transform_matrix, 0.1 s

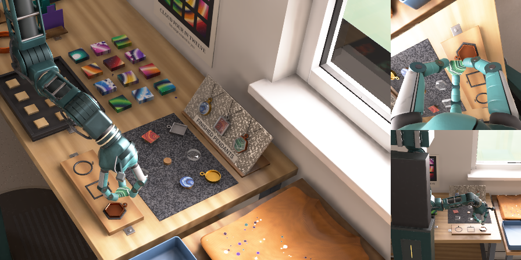R 199 -397 64, 6 -17 -98, -70 69 -17, 33, tips 0 -24 152, 22 13 152, -21 12 152. Base. Camera -185 -1383 1300, 36 62 -69, 90 -44 7
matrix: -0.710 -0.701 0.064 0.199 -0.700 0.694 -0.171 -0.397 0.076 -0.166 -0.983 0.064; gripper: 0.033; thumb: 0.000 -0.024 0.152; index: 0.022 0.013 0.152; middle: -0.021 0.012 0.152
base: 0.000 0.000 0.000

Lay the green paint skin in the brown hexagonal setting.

matrix: -0.758 -0.653 0.011 0.174 -0.653 0.757 -0.029 -0.412 0.011 -0.029 -1.000 0.053; gripper: 0.018; thumb: 0.000 -0.020 0.150; index: 0.017 0.009 0.150; middle: -0.017 0.010 0.150
base: 0.000 0.000 0.001
